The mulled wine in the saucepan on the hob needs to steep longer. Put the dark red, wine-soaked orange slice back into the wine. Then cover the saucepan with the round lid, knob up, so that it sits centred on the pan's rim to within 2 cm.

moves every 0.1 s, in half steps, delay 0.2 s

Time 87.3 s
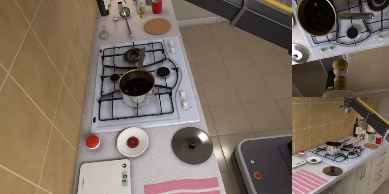C552 R488620448500600500493500600040e511580441

hold
R498506492
R495514481
R489530460
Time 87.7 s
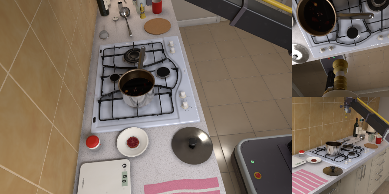C552 R488620448500600500493500600040e511580441

R485546441
R481560425
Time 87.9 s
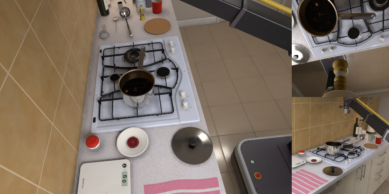C552 R487623444500600500493500600040e510583438

R479564416
R480566415
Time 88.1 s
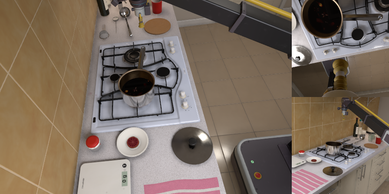C552 R485629437500600500493500600040e508588431

R478568414
R480566415
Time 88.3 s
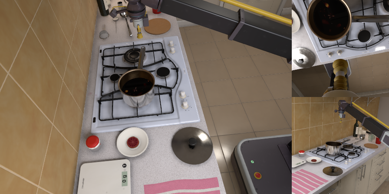C552 R483636428500600500493500600040e507595423

R478566414
R479566412
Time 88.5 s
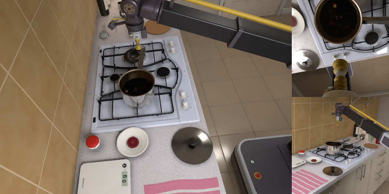C552 R481643419500600500493500600040e505601415

R478566414
R478568414
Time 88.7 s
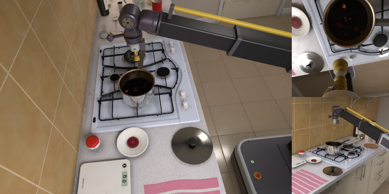C552 R479649410500600500493500600040e503607407

R478566414
R480566415
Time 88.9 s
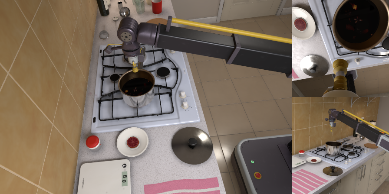C552 R477656401500600500493500600040e501613399

R480566415
R478568414
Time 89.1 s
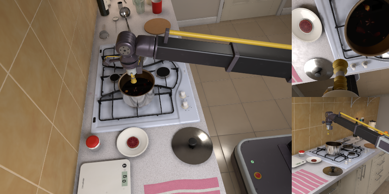C552 R474663392500600500493500600040e499619391

R477568415
R479568416
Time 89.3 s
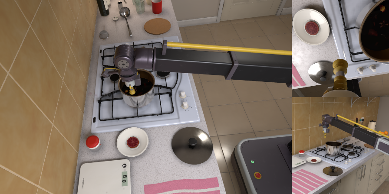C552 R472670383500600500493500600040e497626383

R479572419
R483580428
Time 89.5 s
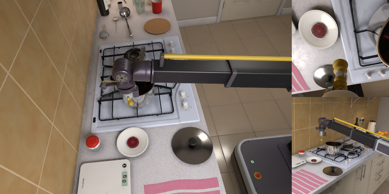C552 R470678374500600500493500600040e495632375

R484590438
R489594453
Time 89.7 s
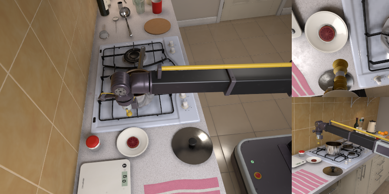C552 R468686367500600500493500600040e493639368

R492596467
R496580483
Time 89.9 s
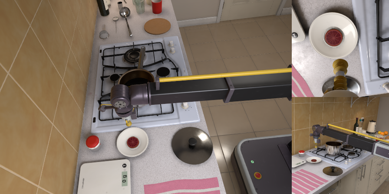C552 R467695361500600500493500600040e491648363

R499558494
R501532498
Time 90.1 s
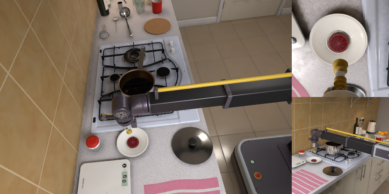C552 R466704359500600500493500600040e491656362

R500512500
R500502500
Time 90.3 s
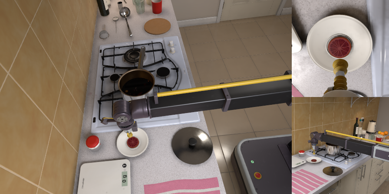C552 R466708359500600500493500600040e491659361

hold
hold
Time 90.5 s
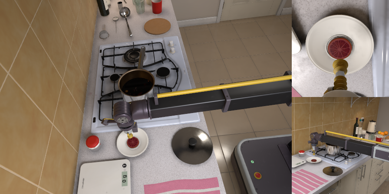C552 R466709359500600500493500600040e491660361

R503514499
R503532499
R503552499
R503560499500500500460
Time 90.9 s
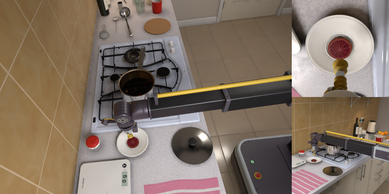C552 R467710359500600500493500600040e491662361

R503552499
R501538498
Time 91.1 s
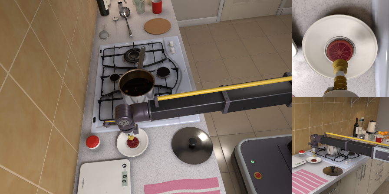C552 R467716359500600500493500600040e492668361

R500524500
R500518500
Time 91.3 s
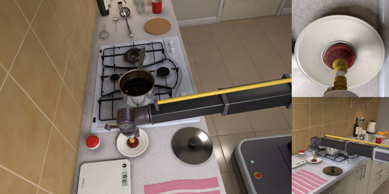C552 R467721359500600500493500600000e492672361

hold
hold
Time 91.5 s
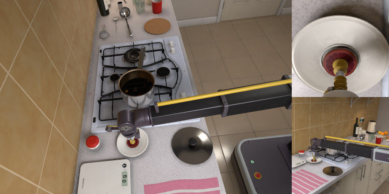C552 R467724359500600500493500600000e492673361

R500494500
R500478500
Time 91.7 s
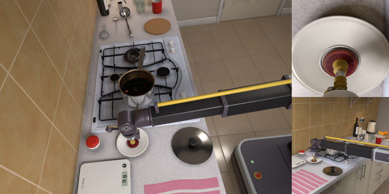C552 R467724359500600500493500600000e492673361

R500450500
R502424501
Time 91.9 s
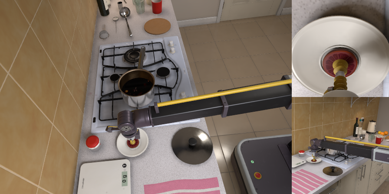C552 R467723359500600500493500600000e492672361

R502402501
R501388503
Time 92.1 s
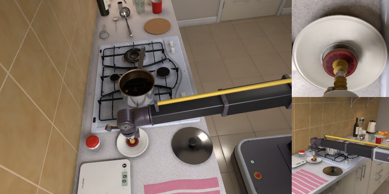C552 R467717359500600500493500600000e492665361

R502386513
R501388529
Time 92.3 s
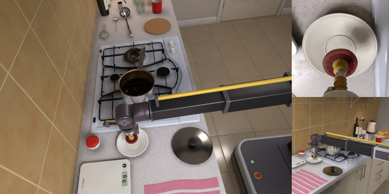C552 R467706359500600500493500600000e492655361

R504402554
R507420580
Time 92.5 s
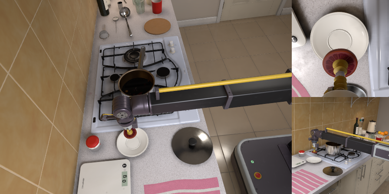C552 R467695360500600500493500600000e492645364

R510448598
R512470611
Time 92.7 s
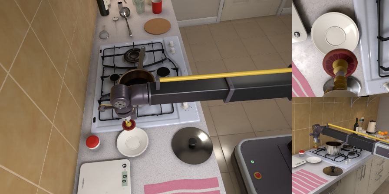C552 R468685367500600500493500600000e493637370

R512490618
R512500618
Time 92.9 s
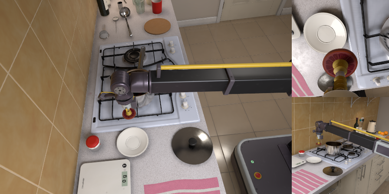C552 R469680377500600500493500600000e494634381

R511504615
R511504615
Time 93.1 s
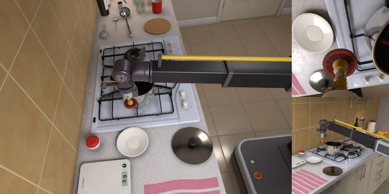C552 R470679390500600500493500600000e495634392

R510502612
R510502602
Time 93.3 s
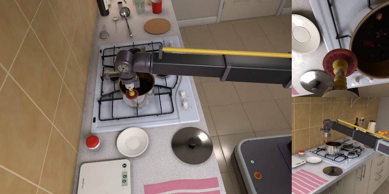C552 R471680402500600500493500600000e496634402

R507502580
R506502555
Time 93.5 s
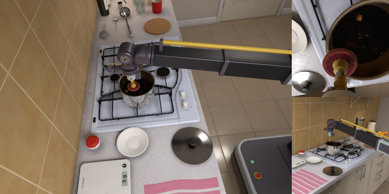C552 R472680413500600500493500600000e497634412

R504500528
hold
